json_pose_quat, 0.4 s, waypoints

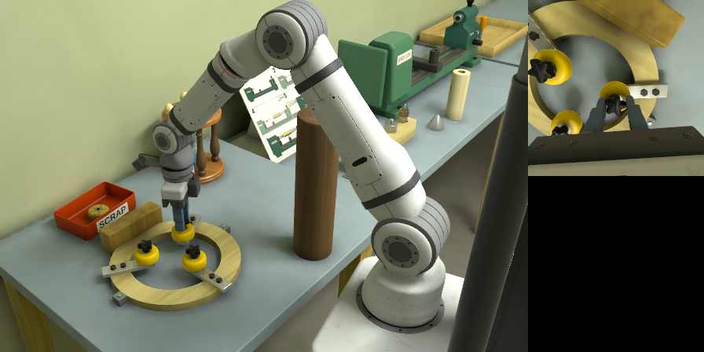R 576 -19 77, 0 0 -100, 35 -94 0, 30. Base. Camera -84 821 837, 40 -75 -52, -88 -47 0
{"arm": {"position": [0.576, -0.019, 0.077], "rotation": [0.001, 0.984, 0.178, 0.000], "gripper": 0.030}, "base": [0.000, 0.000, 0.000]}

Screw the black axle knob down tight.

{"arm": {"position": [0.577, -0.019, 0.077], "rotation": [0.001, 0.997, 0.078, 0.000], "gripper": 0.001}}
